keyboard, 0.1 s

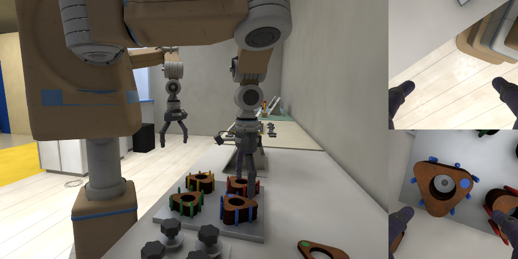R 138 249 579, 0 100 0, -5 0 100, 102, tips 0 -60 146, 0 58 147. L -87 217 939, 0 100 0, -75 0 -67, 102, tips 0 60 146, 0 -59 147. Base. Camera 352, 0 17 99, 100 0 0

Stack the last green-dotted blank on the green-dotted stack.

R> d15 f1 s20 e4
